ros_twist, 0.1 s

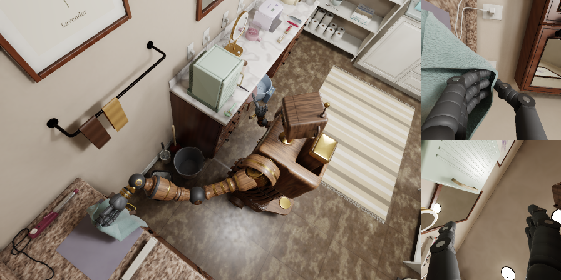R 314 -254 932, 44 9 90, -75 58 31, 126, tips 0 -75 145, 23 74 147, 0 74 147, -23 74 147. L 551 881 1051, 2 100 -5, 0 5 100, 4, tips 0 12 145, 23 -9 146, 0 -10 147, -23 -9 147. Camera 197 712 2105, 16 -40 -90, -82 -56 10

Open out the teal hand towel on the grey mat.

right_twist: {linear: {x: 0.000, y: 0.000, z: 0.000}, angular: {x: 0.00, y: 0.00, z: 0.00}}
right_gripper: {position: 0.126}
right_thumb: {thumb_x: 0.000, thumb_y: 0.000, thumb_z: 0.000}
right_index: {index_x: 0.000, index_y: 0.000, index_z: 0.000}
right_middle: {middle_x: 0.000, middle_y: 0.000, middle_z: 0.000}
right_ring: {ring_x: 0.000, ring_y: 0.000, ring_z: 0.000}
left_twist: {linear: {x: -0.011, y: -0.034, z: -0.092}, angular: {x: -0.07, y: -0.01, z: 0.25}}
left_gripper: {position: 0.002}
left_thumb: {thumb_x: 0.000, thumb_y: 0.000, thumb_z: 0.000}
left_index: {index_x: 0.000, index_y: 0.000, index_z: 0.000}
left_middle: {middle_x: 0.000, middle_y: 0.000, middle_z: 0.000}
left_ring: {ring_x: 0.000, ring_y: 0.000, ring_z: 0.000}
